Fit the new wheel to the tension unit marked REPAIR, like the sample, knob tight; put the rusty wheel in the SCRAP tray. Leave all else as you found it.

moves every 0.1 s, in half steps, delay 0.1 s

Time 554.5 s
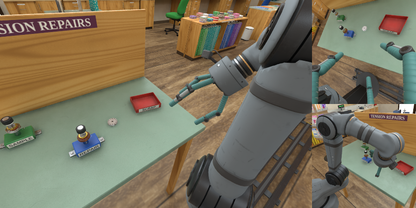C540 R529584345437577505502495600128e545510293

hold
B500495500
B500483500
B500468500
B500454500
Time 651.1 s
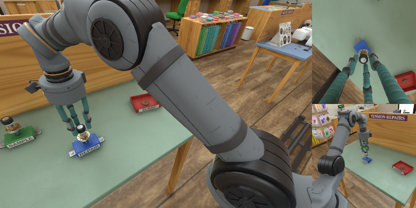C540 R442605338500600500418500558039e491517308

R500500500500390500500
R500502500500390500500
R500500500500390500500
R500500500500390500500
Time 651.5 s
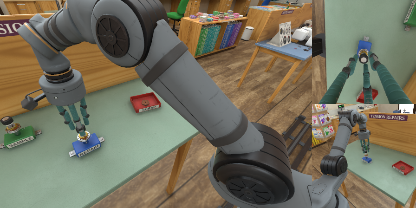C540 R441605338500600501402500478039e492516310

R500500500500390500500
R500502500498392499500
R500502500498390499500
R500500500500390500500
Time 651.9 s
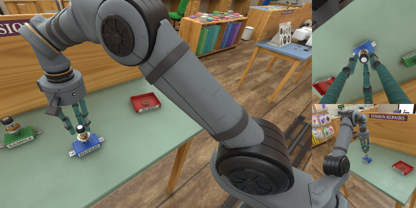C540 R441605338500600500450500413039e493517312

R500498500500390500500
R500500500500390500500
R500502500500388500500
R500502500500390500500
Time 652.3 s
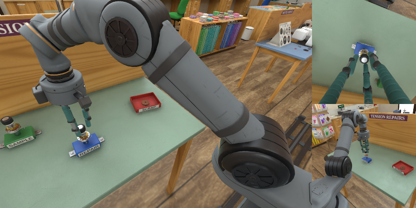C540 R441605338500600500521500402039e493518313

R500500500500390500500
R500500500500390500500
R500500500500388500500
R500502500500388500500
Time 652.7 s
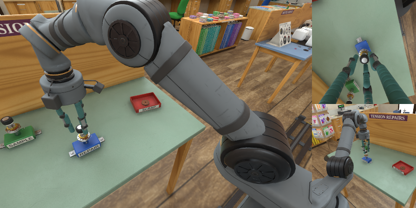C540 R441605338500600500591500459039e494519314

R500500500500390500500
R500500500500396500500
R500500500500436500500
R500500500500478500500
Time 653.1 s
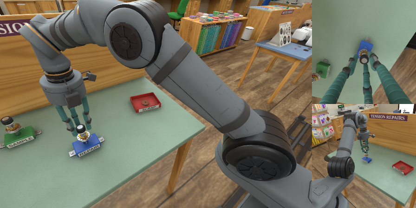C540 R441605338500600500596500526039e494520315

hold
R500500500500500500500
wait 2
R500500500500512500480
R500500500500530500500
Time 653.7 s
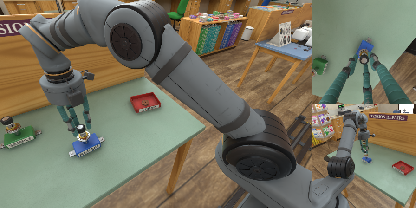C540 R441605338500600500597500525037e494520315

R500500500500562500500
R500500500500594500500
R501500503500608500500
R499500502500610500500
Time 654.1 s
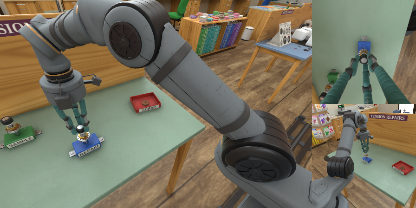C540 R441605338500600500596500474029e494519314

R499500502500612500500
R499500502500612500500
R499500502500610500500
R499500502500610500500
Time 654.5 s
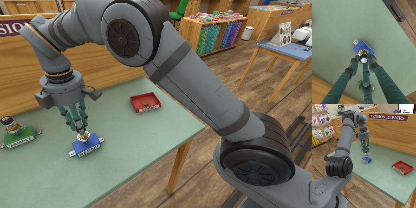C540 R441605338500600500536500407029e494518313

R499500502500610500500
R499500502500612500500
R499500502500612500500
R499500502500610500500
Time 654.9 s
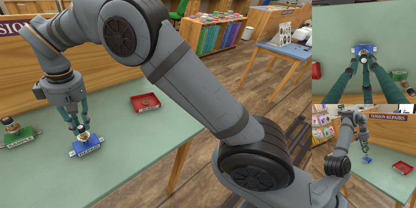C540 R441605338500600500455500411029e493517312

R499500502500610500500
R499500502500610500500
R499500502500610500500
R499500502500612500500
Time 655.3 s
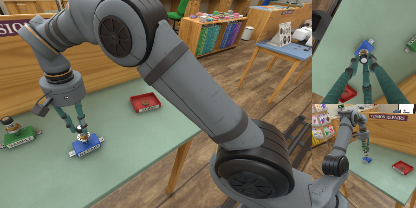C540 R442605338500600501407500463029e492517311

R499500502499612502500
R499500502499610502500
R499500502500612500500
R499500502500612500500
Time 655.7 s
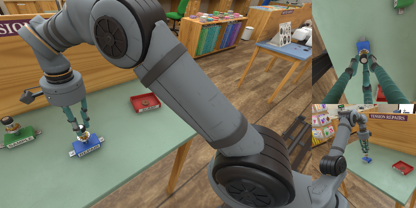C540 R442605338500600500416500554029e491517309

R499500502500610500500
R499500502500612500500
R499500502500612500500
R499500504500610500500
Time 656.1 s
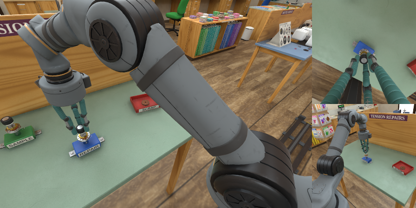C540 R442605337500600500483500598029e490518307

R499500502500610500500
R499500502500604500500
R499500502500564500500
R499500502500524500500
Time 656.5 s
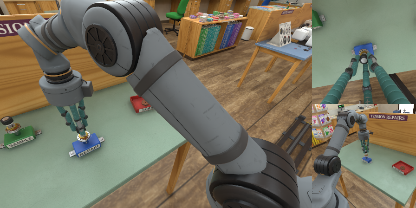C540 R442605337500600500547500588029e490519306

hold
hold
R499500502500486500510
R499500502500470500500
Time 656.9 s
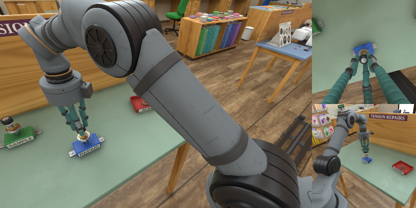C540 R441605338500600500548500588030e489519306

R499500502500436500500
R500502500500406500500
R501502498500390500500
R501500498500388500500
